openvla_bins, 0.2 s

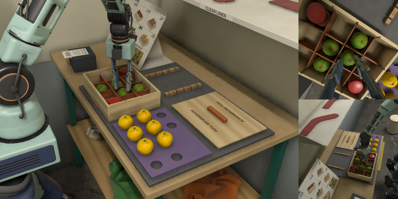R -104 -60 1233, 0 84 54, 96 15 -23, 36. Base. Camera 700, 0 -84 -54

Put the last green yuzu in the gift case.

131 119 116 127 108 112 69 128 128 128
